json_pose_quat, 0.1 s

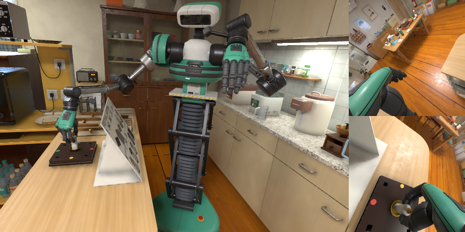R 446 -509 939, -30 -9 -95, 94 15 -31, 21, tips 15 29 124, 24 65 125, 6 65 125, -10 43 56, -22 41 51. L 535 167 1268, 0 0 -100, -100 0 0, 96, tips 15 12 123, 21 -106 124, 4 -106 125, -13 -107 122, -28 -104 102. Base. Camera 1182 142 1367, -93 -20 -32, -23 97 6
{"right": {"position": [0.446, -0.509, 0.939], "rotation": [0.085, -0.640, -0.752, 0.133], "gripper": 0.021, "thumb": [0.015, 0.029, 0.124], "index": [0.024, 0.065, 0.125], "middle": [0.006, 0.065, 0.125], "ring": [-0.010, 0.043, 0.056], "little": [-0.022, 0.041, 0.051]}, "left": {"position": [0.535, 0.167, 1.268], "rotation": [0.001, 0.707, -0.707, 0.000], "gripper": 0.096, "thumb": [0.015, 0.012, 0.123], "index": [0.021, -0.106, 0.124], "middle": [0.004, -0.106, 0.125], "ring": [-0.013, -0.107, 0.122], "little": [-0.028, -0.104, 0.102]}, "base": [0.000, 0.000, 0.000]}

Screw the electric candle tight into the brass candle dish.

{"right": {"position": [0.447, -0.509, 0.939], "rotation": [0.080, -0.618, -0.770, 0.137], "gripper": 0.007, "thumb": [0.015, 0.035, 0.123], "index": [0.023, 0.063, 0.125], "middle": [0.006, 0.063, 0.124], "ring": [-0.010, 0.042, 0.056], "little": [-0.021, 0.041, 0.051]}}
